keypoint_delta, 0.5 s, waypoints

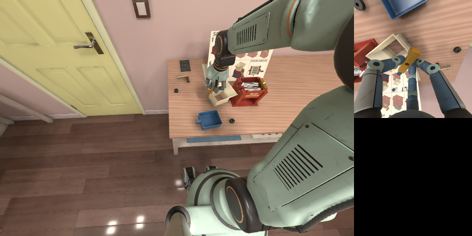R 180 465 425, 6 98 20, -75 -9 65, 10, tips 0 -28 146, 6 1 147, -5 1 147. Base. Camera 620, 0 89 46, 100 0 0

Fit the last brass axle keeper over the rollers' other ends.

R639461531501495529478499497t500509497i485494490m515494491 B500500500
